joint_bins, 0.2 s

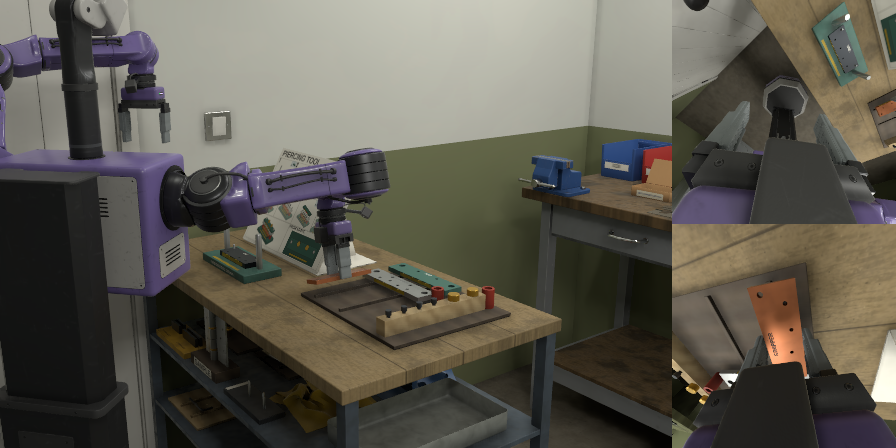R joints 128 74 40 111 -56 -103 -69, 422 -407 55, -14 -15 -98, 71 68 -20, 50. L joints 151 20 54 86 1 -110 83, 461 89 361, 0 0 -100, 0 -100 0, 94. Torso joints 751. Base. Camera -1212 -800 621, 94 23 -26, 23 -97 -1

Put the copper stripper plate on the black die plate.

141 130 129 130 142 111 135 107 128 128 128 128 128 128 128 255 128 128 128 128
